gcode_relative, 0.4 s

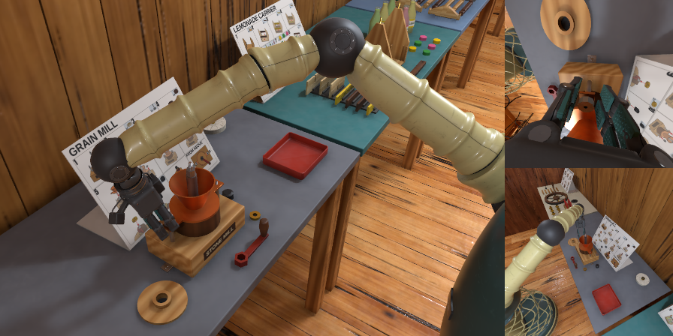R 831 -3 145, -16 -26 -95, 86 -51 -1, 35. Base. Camera 397 615 903, 25 -73 -63, -94 -33 0

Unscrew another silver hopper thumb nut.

G91 G1 X9.3 Y-12.3 Z0.0 A-0.2 B-0.4 C-42.9 S35.3
